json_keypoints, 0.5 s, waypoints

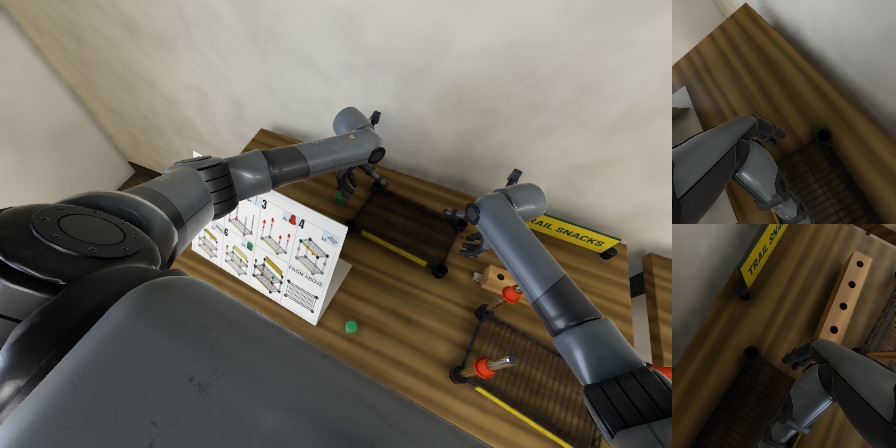R 624 -58 104, 18 69 -70, -1 -71 -70, 96, tips 17 -13 122, 29 104 124, 6 107 125, -18 107 121. L 634 214 111, 9 -63 -77, -2 -78 63, 96, tips 17 13 122, 29 -106 124, 6 -107 125, -18 -107 121. Base. Camera 112 33 781, 46 25 -85, 47 -88 0
{"right": {"points": [602.7, -140.2, 188.0, 625.3, -16.3, 144.5, 623.6, -98.8, 63.0], "thumb": [16.7, -12.9, 121.9], "index": [28.9, 104.3, 124.1], "middle": [5.6, 106.8, 124.6], "ring": [-18.0, 106.8, 120.8]}, "left": {"points": [624.1, 288.9, 204.3, 633.2, 168.6, 147.8, 635.7, 258.8, 74.9], "thumb": [17.2, 12.9, 121.9], "index": [29.0, -105.8, 123.5], "middle": [5.6, -107.0, 124.8], "ring": [-18.0, -106.8, 121.0]}, "base": [0.0, 0.0, 0.000]}

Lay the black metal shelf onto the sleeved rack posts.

{"right": {"points": [602.8, -139.6, 186.7, 624.1, -15.6, 142.6, 622.0, -98.5, 61.4], "thumb": [16.9, -12.7, 122.2], "index": [28.7, 106.0, 123.8], "middle": [5.6, 106.5, 125.1], "ring": [-18.2, 106.7, 120.8]}, "left": {"points": [631.1, 281.7, 192.1, 641.8, 162.2, 134.0, 639.7, 253.3, 62.2], "thumb": [17.3, 13.1, 122.1], "index": [28.8, -105.8, 124.0], "middle": [5.6, -107.1, 124.7], "ring": [-17.9, -106.8, 121.1]}}
